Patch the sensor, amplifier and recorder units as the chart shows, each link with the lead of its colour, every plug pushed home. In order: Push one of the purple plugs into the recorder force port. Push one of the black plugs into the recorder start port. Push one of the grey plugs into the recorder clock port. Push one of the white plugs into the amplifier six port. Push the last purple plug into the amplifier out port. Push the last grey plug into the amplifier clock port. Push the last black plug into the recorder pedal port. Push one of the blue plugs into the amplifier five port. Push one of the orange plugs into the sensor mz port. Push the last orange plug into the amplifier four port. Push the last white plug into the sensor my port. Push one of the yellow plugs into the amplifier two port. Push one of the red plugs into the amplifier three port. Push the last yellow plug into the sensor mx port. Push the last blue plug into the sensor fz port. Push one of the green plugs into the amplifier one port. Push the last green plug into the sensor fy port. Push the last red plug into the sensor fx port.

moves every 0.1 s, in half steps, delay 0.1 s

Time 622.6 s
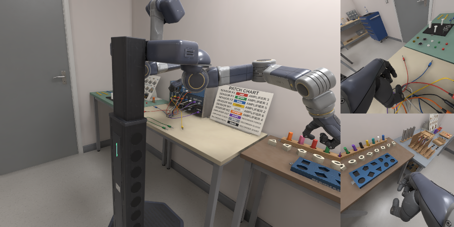C518 R626564387502590544590518460011t517529606i518565608m506543574r490540566l479539559e598511448 L511575626486593533594502534011t517471606i517434607m506457574r490460566l479461560e524510546

L496502446500442500500e490504526
L496504448500444500500e490506526
L498506448500444502500
L500510450500442500500
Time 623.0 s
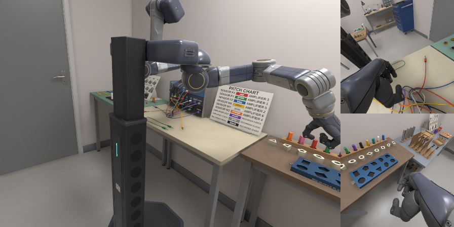C518 R626564387502590544590518460011t517529606i518565608m506543574r490540566l479539559e598511448 L511576614473593525571502570011t517471606i517434607m506457574r490460566l478461560e523511550

L500514450500442500500
L500514452500444500500
L500516452500444500500
L502518454500444500500
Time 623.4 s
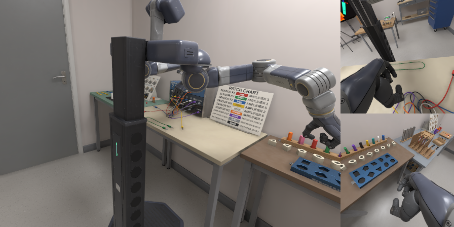C518 R626564387502590544590518460011t517529606i518565608m506543574r490540566l479539559e598511448 L512579603465593512535501594011t517471606i517434607m506457574r490460566l478461560e521511553

L502520456500444502500
L504520456500444500500
L506522456500444500500e494488508
L508520458500444500500
